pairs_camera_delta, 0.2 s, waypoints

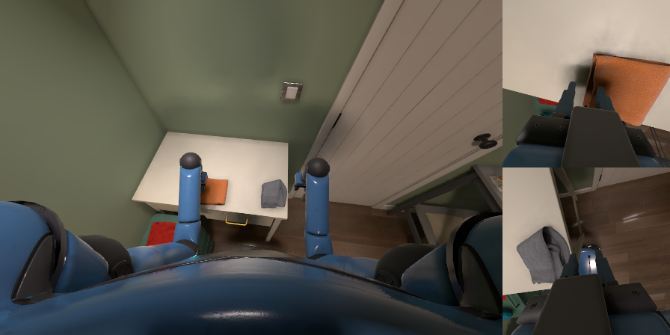R 232 95 782, 2 41 91, 99 10 -6, 34. L -260 94 824, -14 52 85, 98 17 6, 40. Base. Head 1 58. Camera 1649, 0 -53 -85

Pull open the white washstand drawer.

R: position x=+0 y=+0 z=+0 rotation rx=+0.1 ry=-0.1 rz=-0.1 | L: position x=-14 y=-11 z=-21 rotation rx=+0.5 ry=-0.5 rz=-0.3 | base forward=+0 left=+0 turn_left=+0.0
